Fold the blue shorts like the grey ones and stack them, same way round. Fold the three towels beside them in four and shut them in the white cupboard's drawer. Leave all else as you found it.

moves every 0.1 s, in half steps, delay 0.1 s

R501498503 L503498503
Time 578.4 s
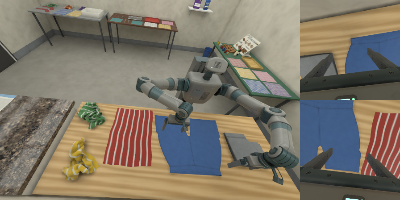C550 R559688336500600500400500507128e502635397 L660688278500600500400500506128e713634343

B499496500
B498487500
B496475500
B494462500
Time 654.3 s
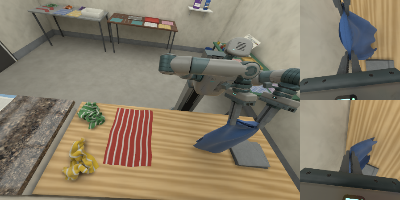C550 R615618316511586450506550587006e532580381 L650618313480586453506549587009e746559366

hold
hold
hold
hold
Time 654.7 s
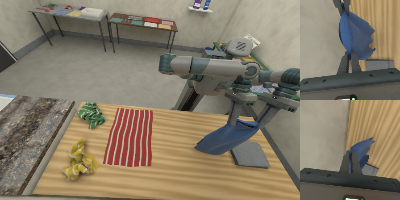C550 R615618316511586450506550587006e532580381 L650618313480586453506549587009e746559366

hold
hold
hold
hold
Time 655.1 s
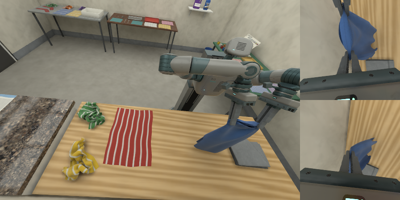C550 R615618316511586450506550587006e532580381 L650618313480586453506549587009e746559366

hold
hold
hold
hold
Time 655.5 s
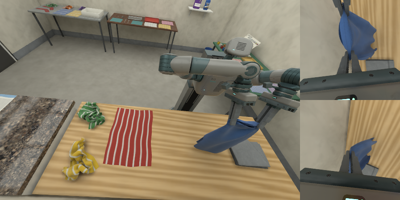C550 R615618316511586450506550587006e532580381 L650618313480586453506549587009e746559366

hold
hold
hold
hold
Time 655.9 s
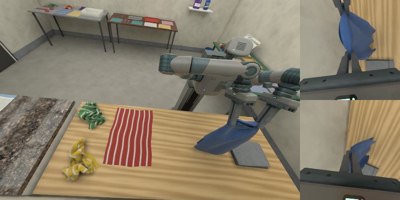C550 R615618316511586450506550587006e532580381 L650618313480586453506549587009e746559366

hold
hold
hold
hold
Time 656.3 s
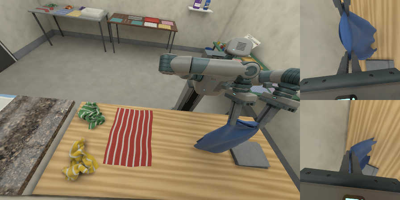C550 R615618316511586450506550587006e532580381 L650618313480586453506549587009e746559366

hold
hold
hold
hold
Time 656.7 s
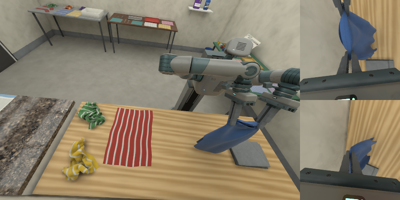C550 R615618316511586450506550587006e532580381 L650618313480586453506549587009e746559366

hold
hold
hold
hold
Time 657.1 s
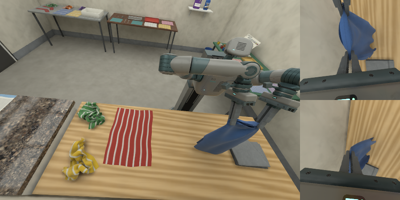C550 R615618316511586450506550587006e532580381 L650618313480586453506549587009e746559366

hold
hold
hold
hold
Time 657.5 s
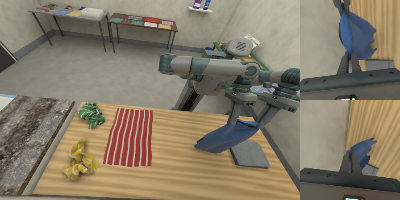C550 R615618316511586450506550587006e532580381 L650618313480586453506549587009e746559366

hold
B499501500
B497505500
B493513500
B487523500
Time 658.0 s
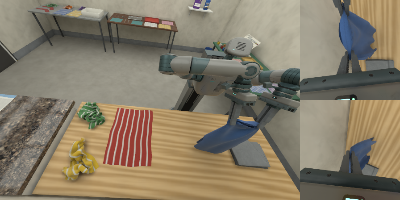C550 R615618316511586450506550587006e533580382 L650618313480586453506549587009e747559367

B482532500
B478539500
B474545500
B471550500
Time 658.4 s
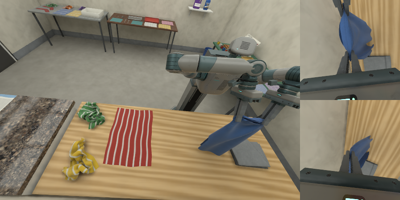C550 R628618322511586450506550587006e546580388 L664618319480586453506549587009e760559373

B469554500
B467558500
B465560500
B465561500
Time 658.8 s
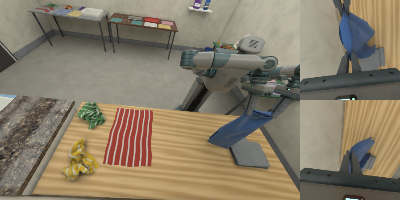C550 R651618334511586450506550587006e569580399 L686618331480586453506549587009e783559384

B465561500
B466559500
B468556500
B471551500
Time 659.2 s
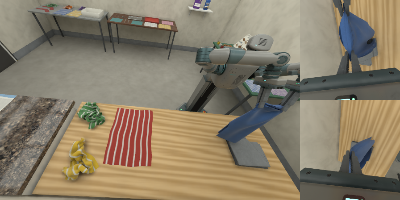C550 R679618347510586450506550587006e595580413 L714618344480586453506549587009e810559397

B474546500
B477539500
B481532500
B486525500
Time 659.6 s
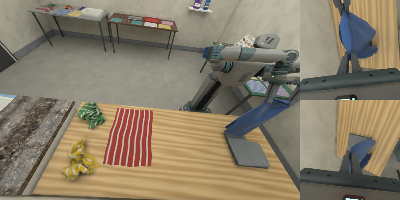C550 R700618357510586450506550587006e616580423 L735618354480586453506549587009e830560407

B491517500
hold
hold
hold
